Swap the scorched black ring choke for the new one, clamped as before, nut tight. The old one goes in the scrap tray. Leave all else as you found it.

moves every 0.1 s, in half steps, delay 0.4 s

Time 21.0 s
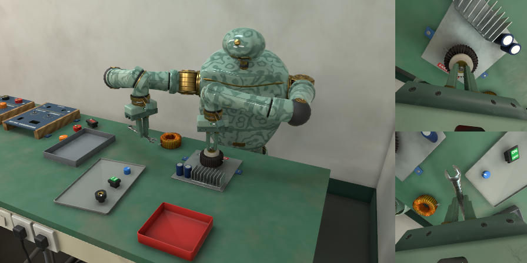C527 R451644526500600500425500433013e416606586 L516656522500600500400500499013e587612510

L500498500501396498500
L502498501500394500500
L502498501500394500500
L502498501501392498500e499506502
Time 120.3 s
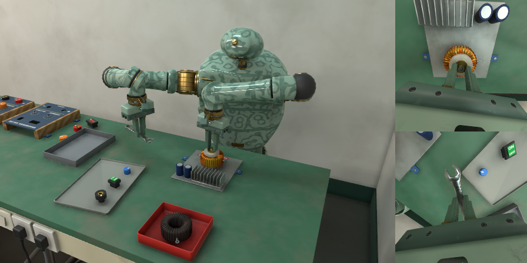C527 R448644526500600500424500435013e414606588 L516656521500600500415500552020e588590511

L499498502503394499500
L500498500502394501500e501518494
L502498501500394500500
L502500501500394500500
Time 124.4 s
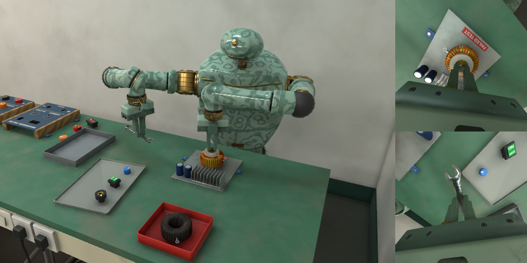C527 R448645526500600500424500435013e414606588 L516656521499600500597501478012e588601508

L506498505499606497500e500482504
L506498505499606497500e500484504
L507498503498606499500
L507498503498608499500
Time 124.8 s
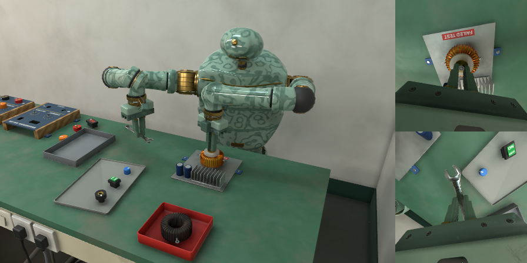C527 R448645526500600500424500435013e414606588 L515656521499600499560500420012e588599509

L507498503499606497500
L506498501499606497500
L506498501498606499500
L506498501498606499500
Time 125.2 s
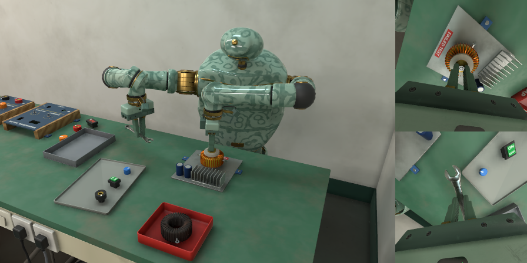C527 R448645526500600500424500435013e414606588 L515656521499600500484500401012e588596509

L504498500498606499500
L504498500496606500500
L504498500496608500500
L503498499498606499500
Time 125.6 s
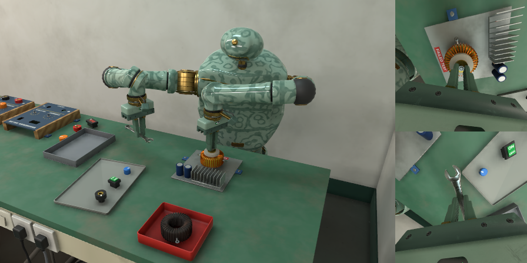C527 R448644526500600500424500435013e414606588 L516656522499600500418500443012e588593510

L503498499498606499500
L502498501497582501500
L500498500497540501500
hold
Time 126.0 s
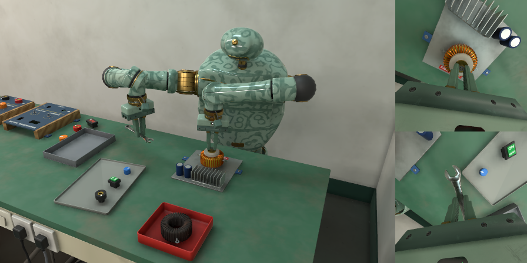C527 R448644526500600500424500435013e414606587 L516656522499600500402499521012e588591511

L500498500500500500500
hold
hold
L500498500500500500510
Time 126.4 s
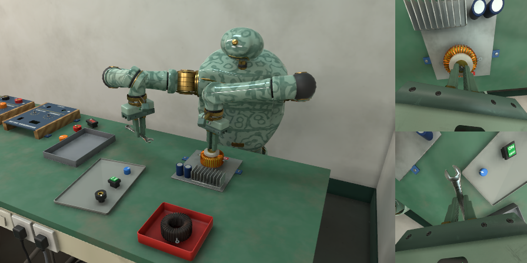C527 R448644526500600500424500435013e414606587 L516656521500600500429500571012e588589512

L500498500500500500508
hold
L501498503
L501498503500474500500
L501498503500430500500
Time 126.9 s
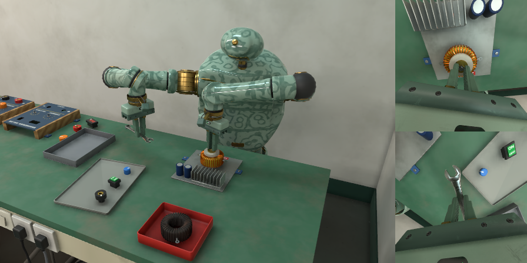C527 R448644526500600500424500435013e414606588 L516656521500600500429500571022e588589512

L500498500500400500500
L500500500500392500500e500512496
L502500501503390499500
L502500501503390499500
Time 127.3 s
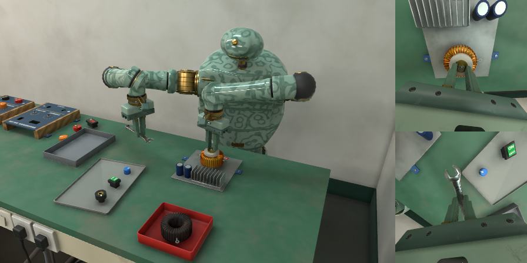C527 R448644526500600500424500435013e414606588 L516656521500600500419500559020e588589512

L502498501500388500500
L501498503500390500500
L499498502502392501500
L500500500502392501500e501518494
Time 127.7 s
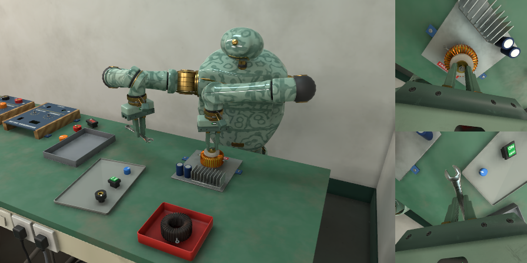C527 R448644526500600500424500435013e414606588 L516656521500600500402500481020e588591511

L502500501501390498500
L502498501501388498500
L502498501500390500500
L502498501502392501500
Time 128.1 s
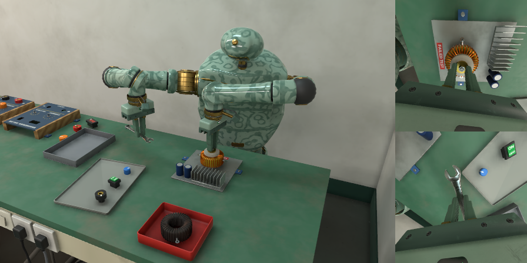C527 R448644526500600500424500435013e414606588 L516656521500600500448500415020e588593510

L500500500502390501500
L499500502501392498500e500520496
L501498503501392498500
L502498501501390498500
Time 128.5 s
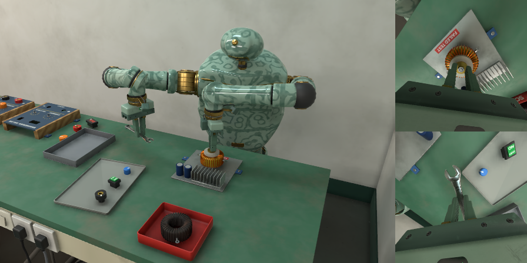C527 R448644526500600500424500435013e414606588 L517656521500600500529500404020e588596509

L502500501500390500500
L499500502500392500500
L500498500501416498500
L502498501500460500500
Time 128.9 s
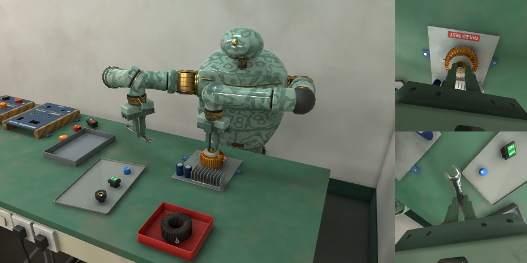C527 R448644526500600500424500435013e414606588 L516656521500600500591500458020e588600508

L502500501500490500500
hold
hold
hold
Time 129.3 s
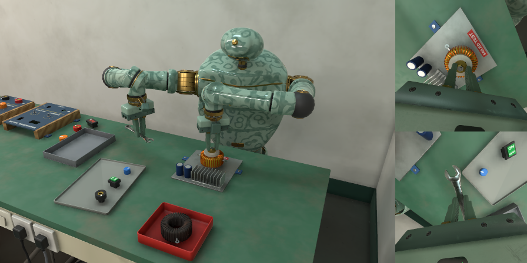C527 R448644526500600500424500435013e414606588 L516656521500600500597500525020e588604508

L501498503500500500480
hold
hold
hold
L503498504500524500500
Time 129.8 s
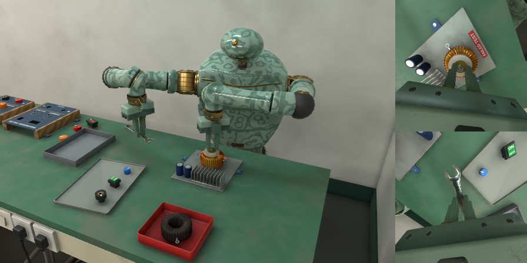C527 R448644526500600500424500435013e414606588 L516656521500600500596500526020e588604508

L503498504500568500500e502494501
L505498504500596500500
L505498504498604499500
L505498504498606499500
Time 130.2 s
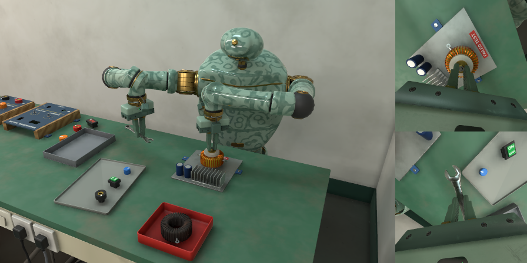C527 R448645526500600500424500435013e414606588 L516656521500600500596501526012e588604508

L505498504498606499500
L505498504500604500500
L505498503500606500500
L505498503498606499500
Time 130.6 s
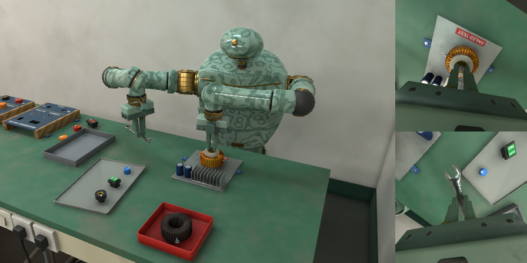C527 R448645526500600500424500435013e414606588 L516656521499600499589500455012e588600508

L505498503498604499500
L505498503498604499500
L505498503498606499500
L505498503498608499500
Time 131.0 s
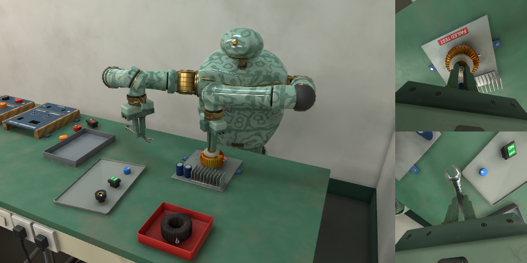C527 R448645526500600500424500435013e414606588 L516656521499600500539500408012e588598509

L505498503498606499500
L505498503498604499500
L504498502498606499500
L504498502498606499500
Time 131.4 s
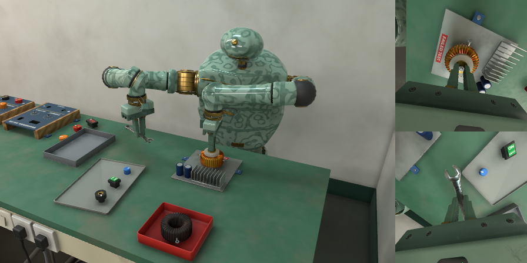C527 R448645526500600500424500435013e414606588 L516656521499600500462500407012e588594510

L504498502498606499500
L504498502498606499500
L504498502498606499500
L504498502497582501500
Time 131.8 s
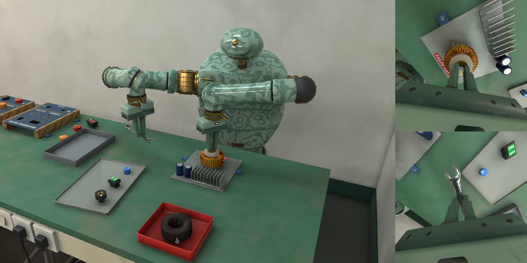C527 R448644526500600500424500435013e414606588 L516656521499600500407499463012e588592511

L504498502498542499500
hold
hold
L503498504500502500515
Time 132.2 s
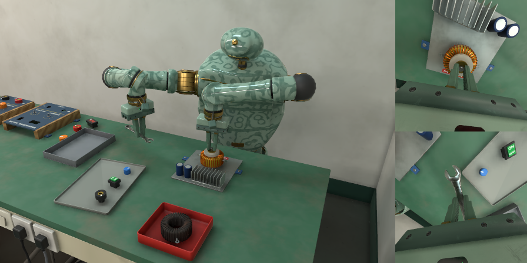C527 R448644526500600500424500435013e414606588 L516656521500600501408499540012e588590511

hold
L502498501500500500500
hold
R504498502 L502496501
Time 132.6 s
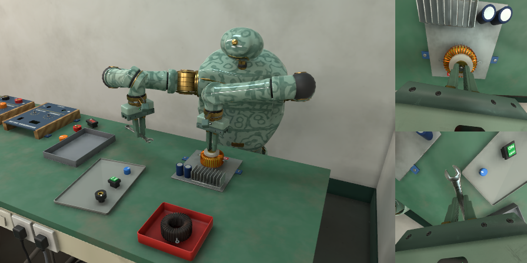C527 R448644526500600500424500435013e414606588 L516656521500600500417500556012e588589512

R522498506500494500500 L509480500500498500500
R544500510500486500500 L521464497500494500500
R568500514500478500500 L551464491500484500500e552486493
R585500517500474500500 L578474484500476500500
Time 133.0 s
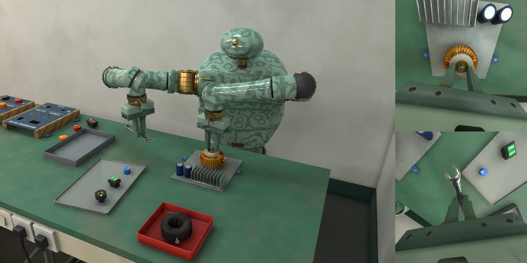C527 R448644526500600500424500435013e414606587 L517656521500600500417500556027e588589512

R595500518500472500500 L594482478500470500500
R599498520500470500500 L601486479500468500500
R601502521500468500500 L602490479501468498500
R602504519501468498500 L603494478501468498500
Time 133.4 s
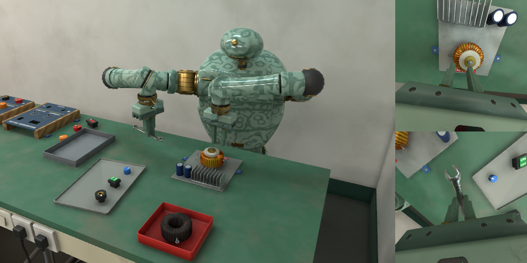C527 R459645528500600500433499426013e415606584 L524650520500600500412500548027e594586511

R600508518501470498500 L603496478501468498500
R591512518501472498500 L603496478501466498500
R573520514501478498500 L604494476501466498500
R549522509500486500500 L603496478499468497500
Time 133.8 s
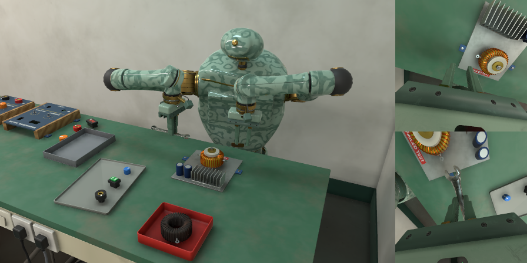C527 R484645532499600500455499411013e422603566 L549647514499600500403499523027e622585511

R524514505 L602496479499468497500
R508504502 L603496478500468500500
L601496477500468500500
R499498502500498500500 L603496478501466498500
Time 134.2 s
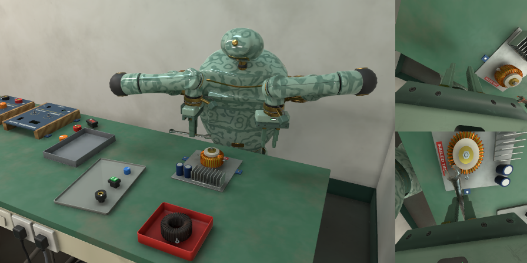C527 R500649535500600500469500405013e430603555 L568646509499600500400499501027e639587515

L603496478501466498500
R499498502500500500500 L603494478501468498500e557518558
L601494479499468497500e549526552
L593496480499470497500e540532543
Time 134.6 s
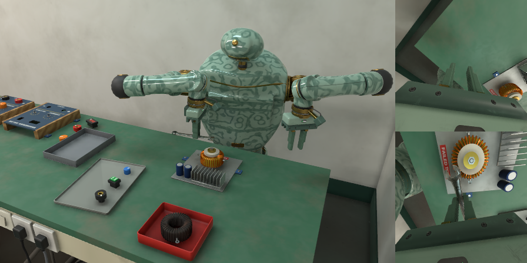C527 R501650535500600500470500404013e432604552 L591645503499600500403499477027e658591526

L581498483501474498500
L561498487501480498500
L534498494
hold
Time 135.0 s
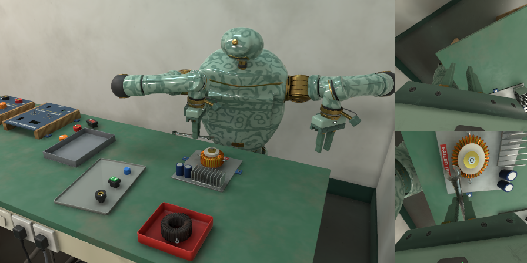C527 R501650535500600500471500404013e432604552 L612644498499600500411499454027e672596538

hold
hold
R492494483
R484494464
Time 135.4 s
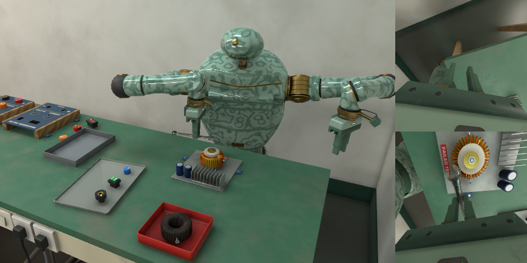C527 R501650535500600500471500404013e432604552 L623644496499600500417500444027e677600544

R477508454
R477524454
R485532471
R496534489
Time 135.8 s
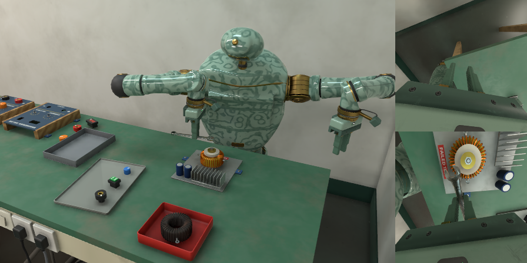C527 R500650532500600500471500404013e432603553 L623644496500600500417500444027e676600544

R500520500498500499500
hold
hold
hold
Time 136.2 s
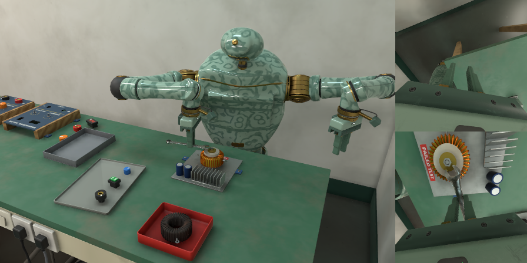C527 R496657524500600500471500404013e430607553 L623644496500600500417500444027e676600544

R506498501
R513496501501502503500
R514496502
R514498502500500500500
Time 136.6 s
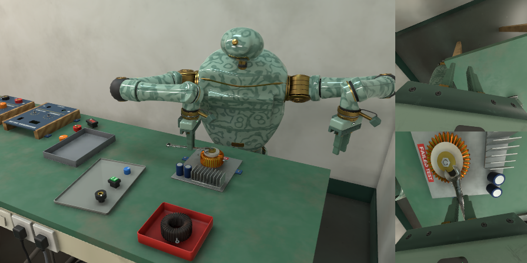C527 R496657524500600500471500404013e430607554 L623644496500600500417500444027e676600544

R513498500
R513498500
R513498500
hold
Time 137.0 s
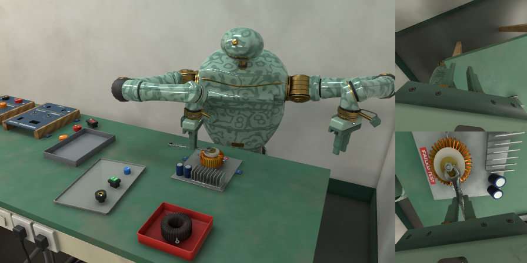C527 R499657524499600500470500405013e432607552 L623644496500600500417500444027e676600544

hold
R502498501
R493498501
R486496502
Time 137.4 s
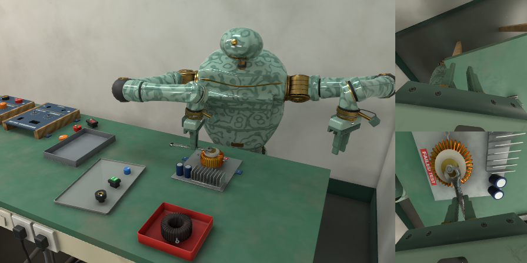C527 R499657525498600501469500405013e433606550 L622644496500600500417500444027e676600544

R481498502
R488498501
R497498501
hold
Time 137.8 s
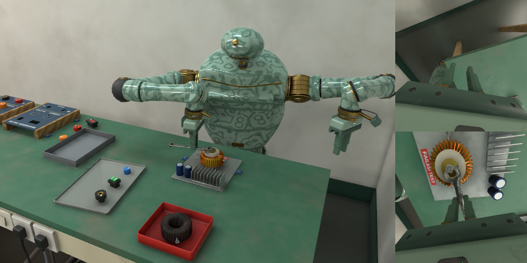C527 R499657524499600500470500404013e432607551 L624644496500600500417500444027e677600544

hold
R504500500
R511502501
R515502500
R515498500
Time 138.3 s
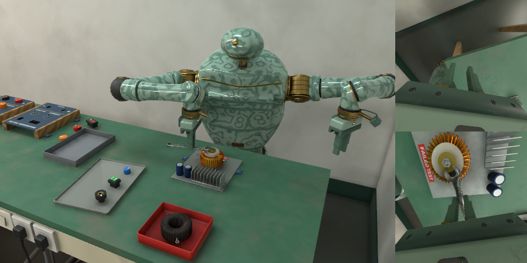C527 R496657525500600500470500405013e431607553 L623644496500600500417500444027e677600544

R513498501
R511498501
R508498502
hold
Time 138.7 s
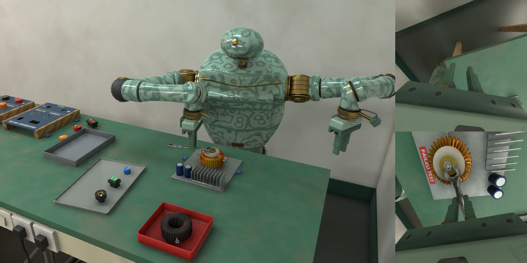C527 R498657524500600500470500405013e432607552 L623644496500600500417500444027e676600544

hold
hold
R502500510500514500500
R505500518500530500500
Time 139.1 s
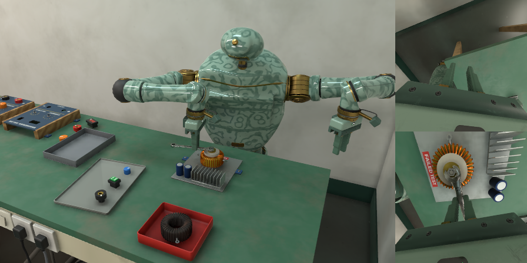C527 R501657524499600500470500405013e434607550 L623644496500600500417500444027e676600544

R507500519500536500500
R509500519500536500500
R509500519500536500500
R511500518500536500500
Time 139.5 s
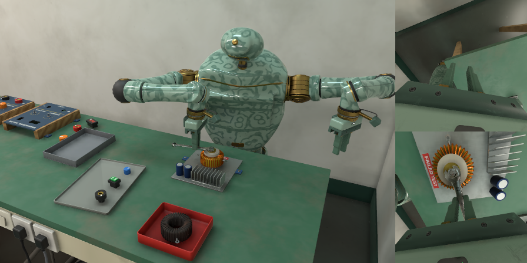C527 R501657525500600500463500407013e433607550 L623644496500600500417500444027e676600544

R511500518500538500500
R514500518501538498500
R515500516501538498500
R517500517501538498500
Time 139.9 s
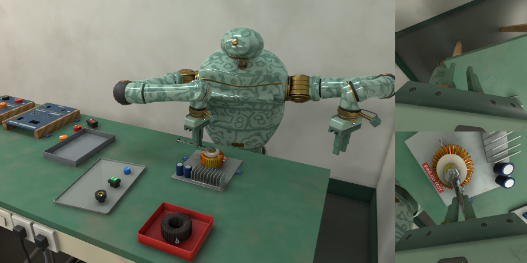C527 R503657529500600500439500421013e434609549 L623644496500600500417500444027e676600544

R517500515500538500500
R518500513500538500500
R521500512501538498500
R521500512501538498500
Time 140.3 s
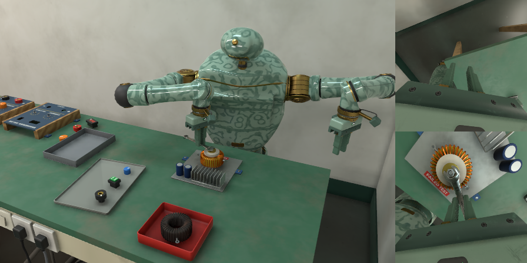C527 R506657532500600500420500441013e436611547 L623644496500600500417500444027e676600544

R522500510501538498500
R523500508501538498500
R523500507501540498500
R526500506501540498500
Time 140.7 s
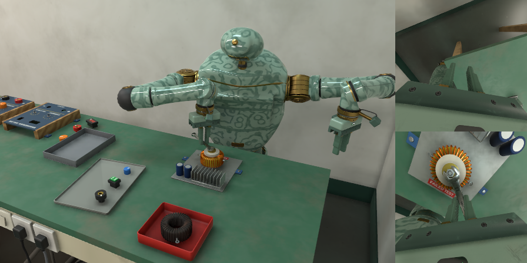C527 R509657534499600499406499465014e439613544 L623644496500600500417500444027e676600544

R525500503502540496500
R526500501500540496500
R527500499499540497500
R528500497499540497500
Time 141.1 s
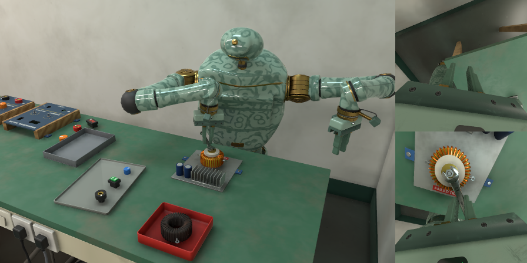C527 R513657536499600500400499491014e443615541 L623644496500600500417500444027e676600544

R529500494499540497500
R528500493497536496500
R523500493498524495500
hold
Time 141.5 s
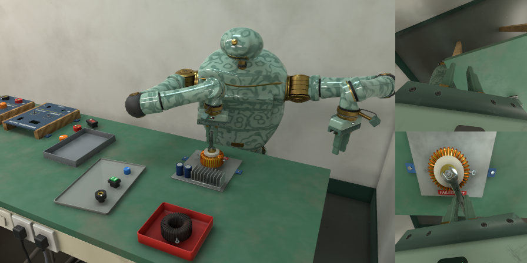C527 R517657536498600500402498519015e447617538 L623644496500600500417500444027e676600544

hold
hold
R501500498497486496500
R494500504497470496500
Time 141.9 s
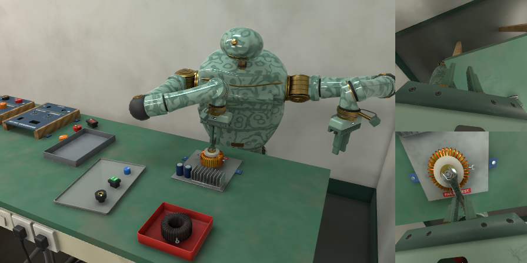C527 R520657535498600501408498538015e451619535 L623644496500600500417500444027e676600544

R492500516499478497500
R494496526
R500480518500492500500
R508464502502482501500
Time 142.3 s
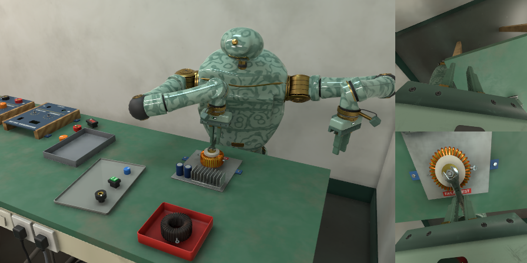C527 R520657535499600500405499530013e450619536 L623644496500600500417500444027e676600544

R522460482502458501500
R532466464500436500500
R540478452500422500500
R544486448500414500500
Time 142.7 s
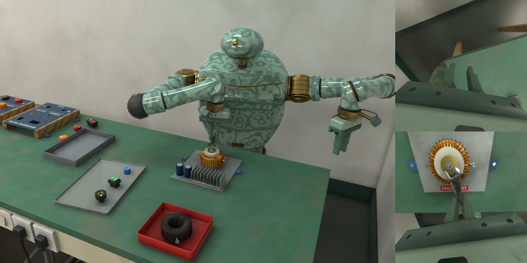C527 R519655539500600500402500520013e449618536 L623644496500600500417500444027e677600544

R545492446501410498500
R546496444501408498500
R546498444499408497500
R545498446499408497500e548482487
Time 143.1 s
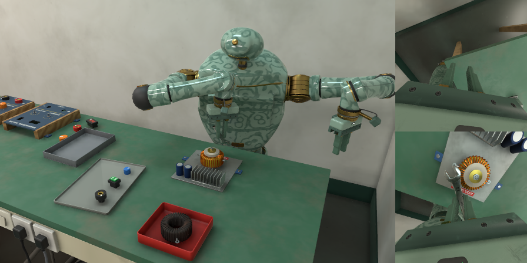C527 R526649530499600501405500470013e455608534 L623644496500600500417500444027e676600544

R545498446500408500500
R545498446500410500500
R547498447499410497500
R546500444499408497500
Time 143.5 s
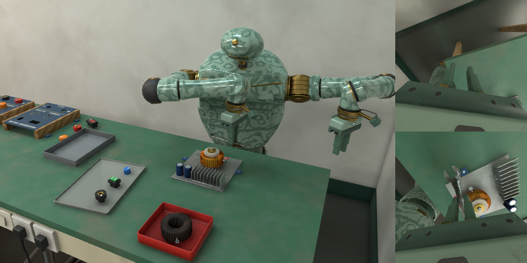C527 R536648518500600501446500416013e464600531 L623644496500600500417500444027e676600544

R545506446501410498500
R545512446501410498500
R546532444499408497500
R544554448499414497500
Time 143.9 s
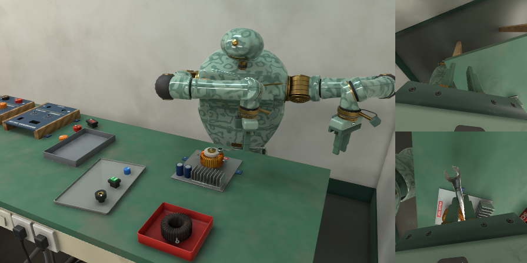C527 R547648504500600501522501403013e480595528 L623644496500600500417500444027e676601544

R535576459498432499500
R523588473498454499500
R511580485498474499500
R504564495
